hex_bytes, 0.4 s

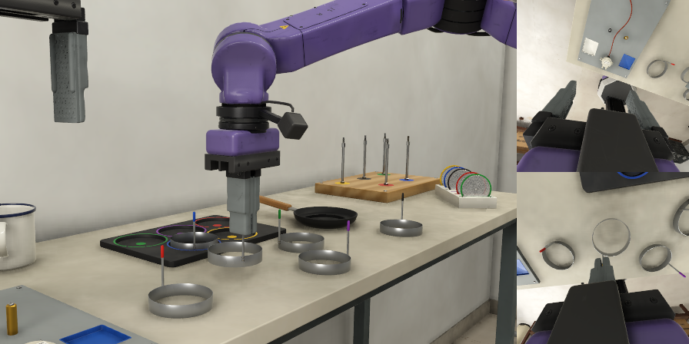R -18 170 742, 0 100 0, 60 0 80, 2. L -188 16 458, 0 100 0, 50 0 87, 94. Camera 250, 0 14 99, 100 -1 0

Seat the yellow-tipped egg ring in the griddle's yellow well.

AF1B1E73D809803930FF4800800800800800800000
